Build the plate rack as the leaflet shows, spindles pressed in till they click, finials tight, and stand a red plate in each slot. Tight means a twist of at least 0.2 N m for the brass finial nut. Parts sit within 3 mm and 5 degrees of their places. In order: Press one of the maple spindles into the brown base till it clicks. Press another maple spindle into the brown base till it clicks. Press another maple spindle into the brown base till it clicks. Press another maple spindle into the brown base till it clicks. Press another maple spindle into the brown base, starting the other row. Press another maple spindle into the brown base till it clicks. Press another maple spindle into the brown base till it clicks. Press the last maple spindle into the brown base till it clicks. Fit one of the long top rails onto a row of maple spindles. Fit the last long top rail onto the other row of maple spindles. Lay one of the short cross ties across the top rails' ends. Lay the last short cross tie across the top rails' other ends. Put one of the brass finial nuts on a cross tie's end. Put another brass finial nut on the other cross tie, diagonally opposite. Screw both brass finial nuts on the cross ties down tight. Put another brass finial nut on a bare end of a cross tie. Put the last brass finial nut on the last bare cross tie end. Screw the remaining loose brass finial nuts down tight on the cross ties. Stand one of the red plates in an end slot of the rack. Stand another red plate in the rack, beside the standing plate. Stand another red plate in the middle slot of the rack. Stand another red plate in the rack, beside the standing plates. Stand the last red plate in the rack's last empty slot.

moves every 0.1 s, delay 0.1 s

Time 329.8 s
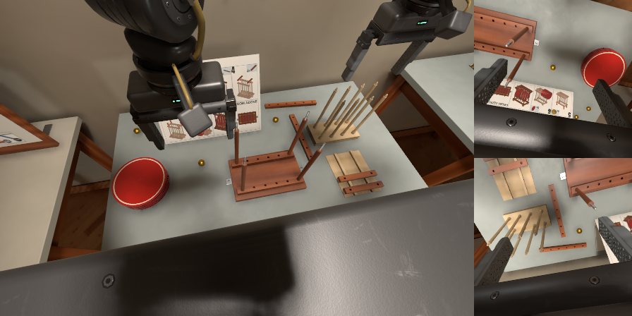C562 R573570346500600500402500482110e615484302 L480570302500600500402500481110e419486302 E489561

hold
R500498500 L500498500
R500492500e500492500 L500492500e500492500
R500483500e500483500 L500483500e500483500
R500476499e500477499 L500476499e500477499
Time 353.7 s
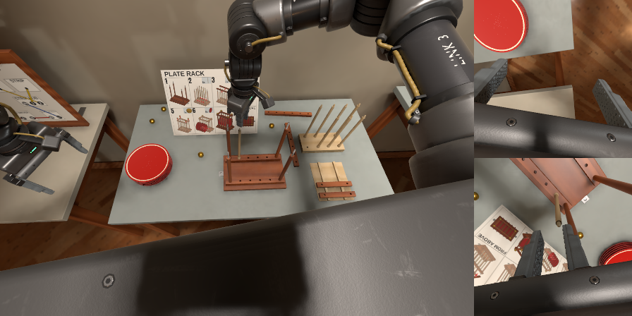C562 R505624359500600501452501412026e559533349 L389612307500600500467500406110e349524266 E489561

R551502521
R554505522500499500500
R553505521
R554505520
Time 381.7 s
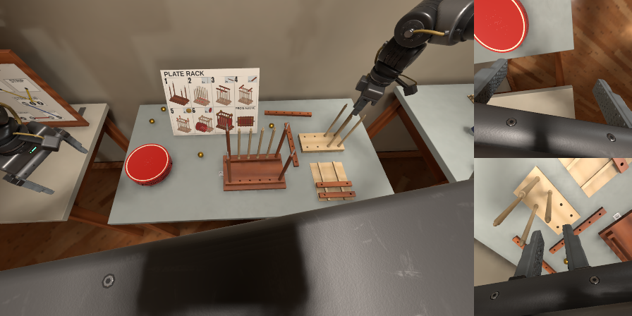C562 R606630375499600500453500412026e626535323 L389612306500600500467500406110e348524265 E489561

hold
hold
hold
R499509501
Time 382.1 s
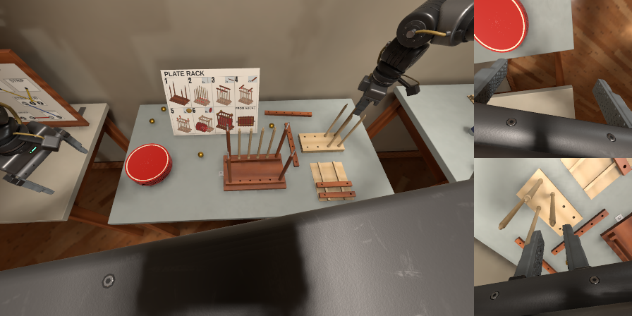C562 R607630375500600500453500412026e627535323 L389612306500600500467500406110e349524265 E489561

R499519502e497516505
R499529501499500499500e497521506
R500532501
R500528501
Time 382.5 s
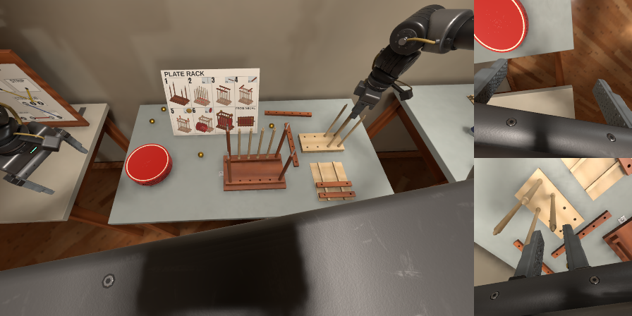C562 R607637376500600500453500412026e626541324 L389612306500600500467500406110e349524266 E489561

R500520500501500500474
R500510499
R500504499
hold
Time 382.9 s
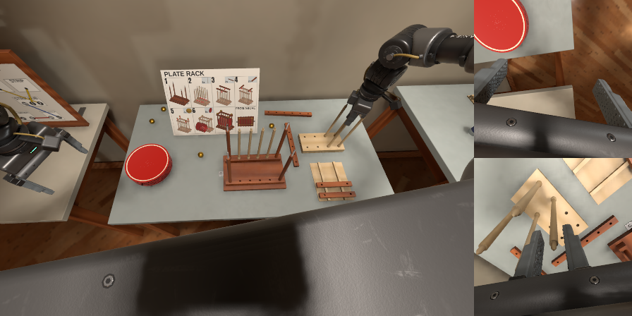C562 R607646376501600500453500412024e624546326 L389612306500600500467500406110e348524265 E489561

hold
hold
hold
hold
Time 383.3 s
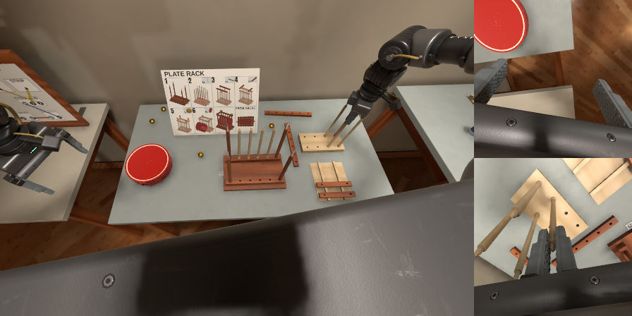C562 R607646376501600500453500412009e625546326 L389612306500600500467500406110e349524265 E489561

R500490500
R500477500
R498465499
R493461497
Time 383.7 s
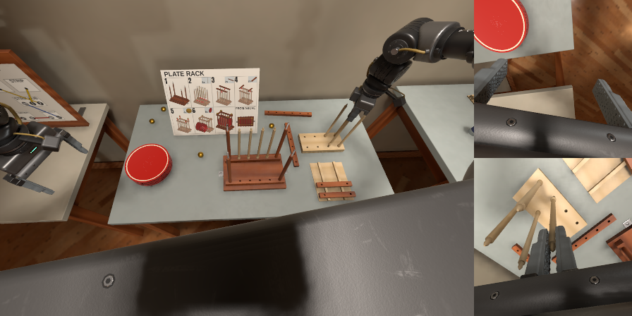C562 R607640376501600501453501412009e625544325 L389612306500600500467500406110e348524265 E489561

R480470491e500482498
R466483485499500500500
R455494480
R450498479
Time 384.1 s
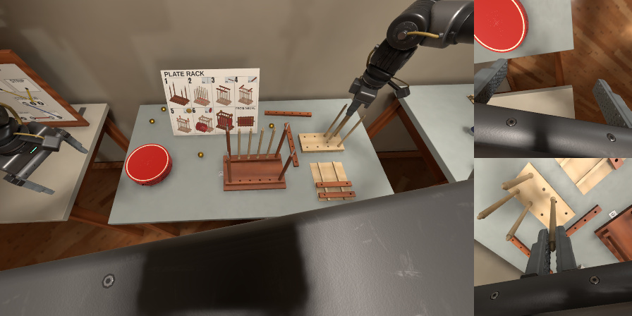C562 R597630372501600501453501412009e626537324 L389612306500600500467500406110e348524266 E489561

R448500478
R448500477e483496514
R447500476
R448500477
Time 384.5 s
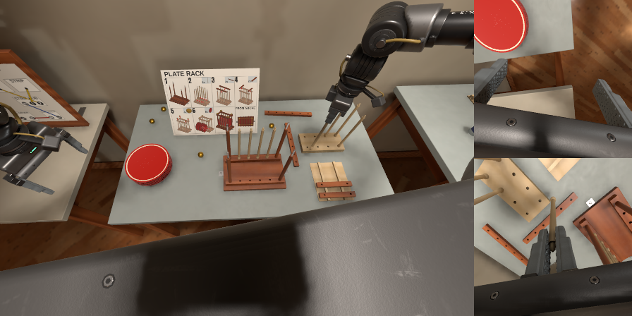C562 R576629362501600500453501412009e621536328 L389612306500600500467500406110e348524265 E489561

R447500477
R448500477
R449500477e462498521
R448500477e458498521
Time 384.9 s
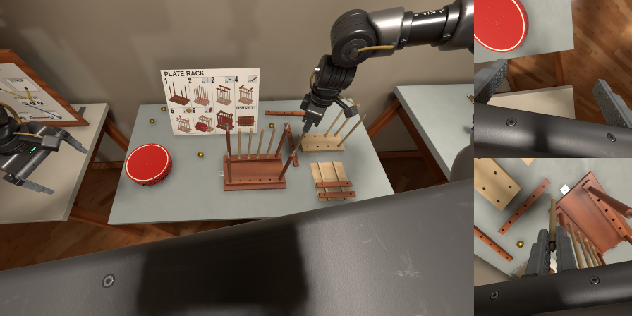C562 R555629353501600500453501412009e609536336 L389612306500600500467500406110e349524265 E489561

R447500477e454499520
R448501477e451501518
R448500477
R448500477
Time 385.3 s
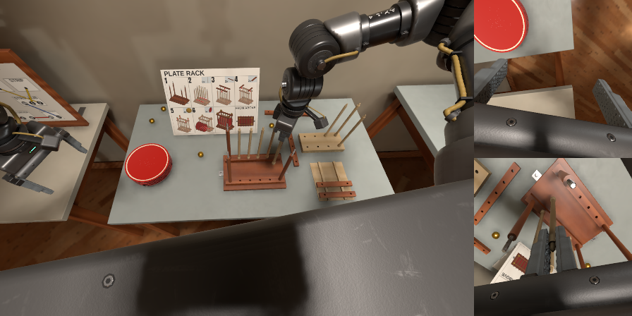C562 R533629344501600500453501412009e590535344 L389612306500600500467500406110e349524265 E489561

R448500477
R449500477e442495506
R451502478e442489502
R458505481e449495499
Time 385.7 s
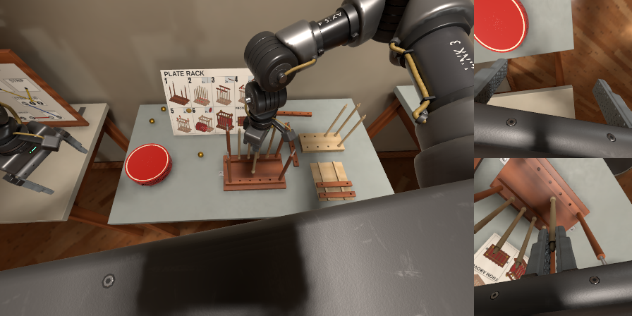C562 R512630334501600500453501412009e567536349 L389612306500600500467500406110e348524265 E489561

R472511487
R486515494
R497512499
hold
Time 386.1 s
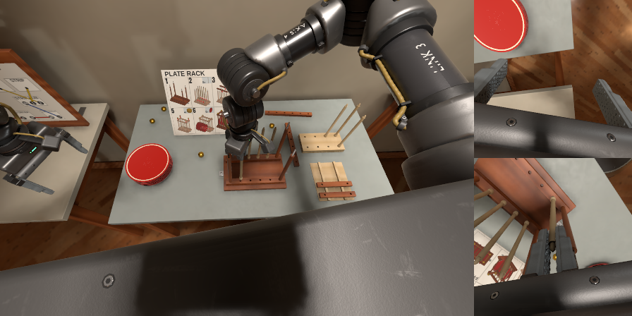C562 R502635330501600500453500412009e552537349 L389612306500600500467500406110e349524266 E489561

hold
R500500499
hold
hold
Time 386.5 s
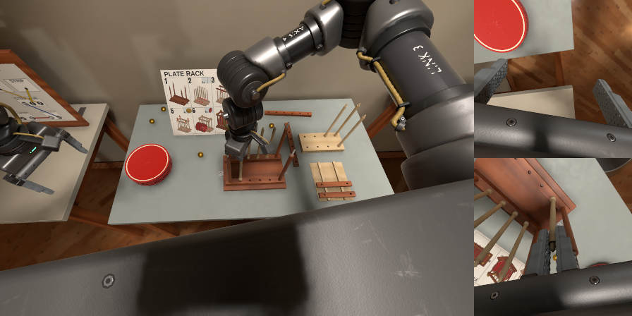C562 R502635330500600500453500412009e552538349 L389612306500600500467500406110e349524266 E489561

R500502501
R500505502
R500508501
R500510500
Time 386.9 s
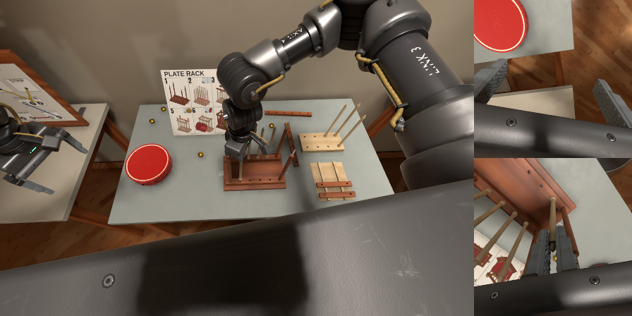C562 R502636330501600500453500412009e551539349 L389612306500600500467500406110e348524265 E489561

R500512500
R500514500
R501513500
R501511500
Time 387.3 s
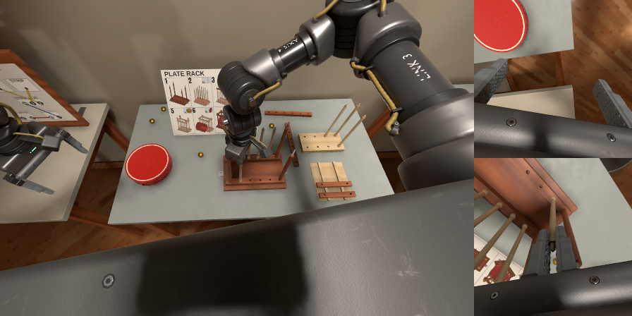C562 R502641330501600500453500412009e551543349 L389612306500600500467500406110e349524265 E489561

hold
hold
R500502500
R500496500
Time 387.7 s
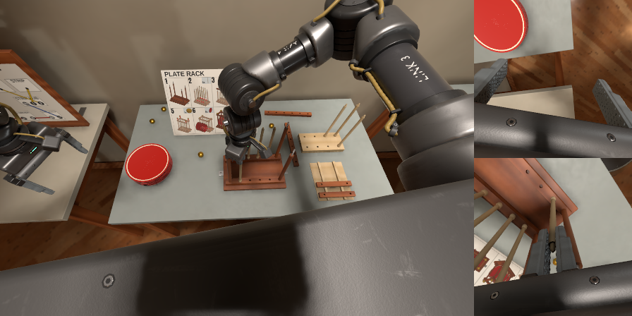C562 R502642331500600500453500412009e551544350 L389612307500600500467500406110e349524266 E489561

R500495500
hold
hold
hold
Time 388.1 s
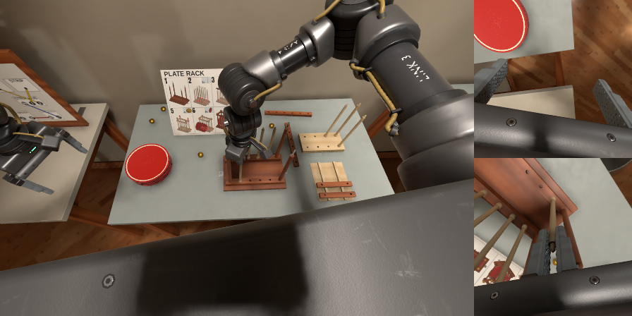C562 R502642330500600500453500412009e551544349 L389612306500600500467500406110e348524265 E489561

hold
R500495500500500500517
hold
hold
hold
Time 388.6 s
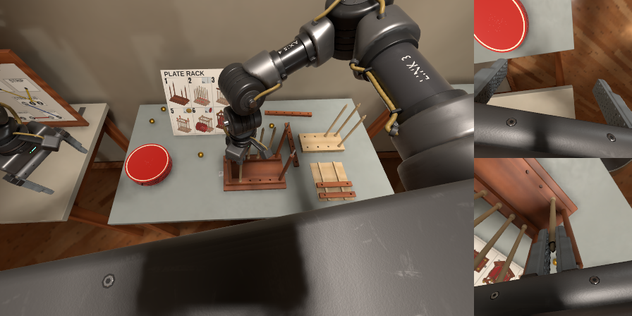C562 R502642330500600500453500412009e551544349 L389612306500600500467500406110e349524265 E489561

hold
hold
hold
hold
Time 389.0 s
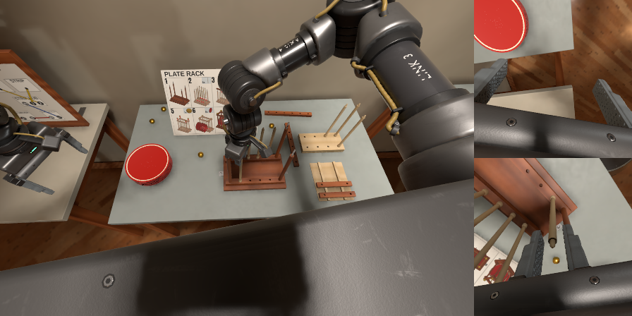C562 R502640330500600500453500412026e552543349 L389612306500600500467500406110e349524266 E489561

R501495500
R501484499
R502470500e504473498
R504458502e510462497
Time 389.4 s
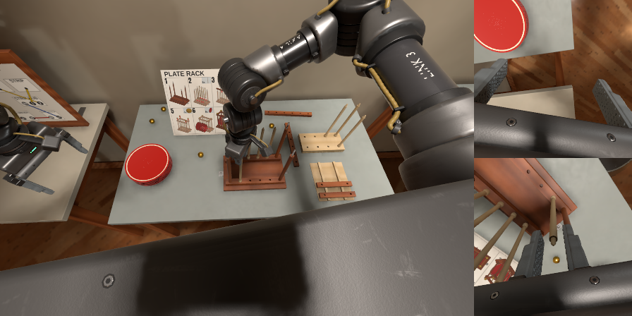C562 R502638330500600500453500412026e552541349 L389612306500600500467500406110e349524265 E489561

R513458508
R528471516500500500500
R541485523
R548494528
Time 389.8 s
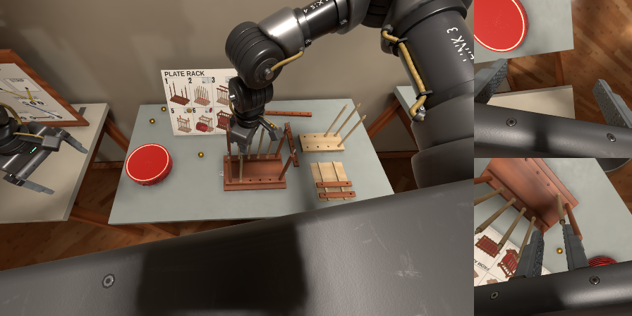C562 R507623333500600500453500412026e561528348 L389612307500600500467500406110e349524266 E489561

R550498529
R549499528e552499491
R547499527e547498489
R545498526e543497487
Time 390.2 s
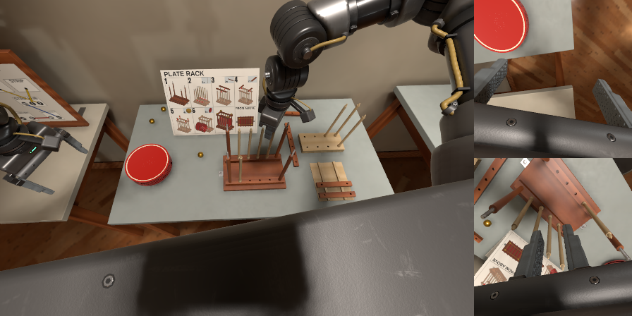C562 R527621345500600500453500412026e582527345 L389612306500600500467500406110e348524265 E489561

R539499522
R529500517
R527501516
R531502519
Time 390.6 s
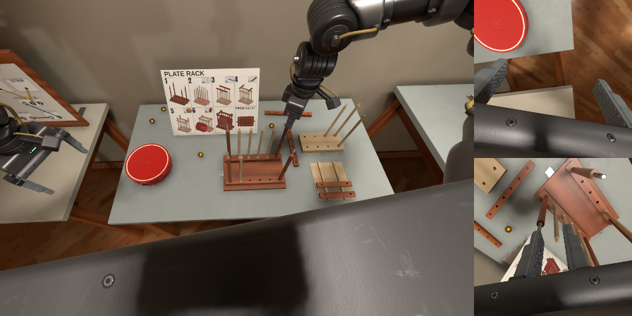C562 R543621354500600500453500412026e597527341 L389612306500600500467500406110e348524265 E489561

R539503523
R545505526e527504487
R548507527e523504488
R549508528e520504489
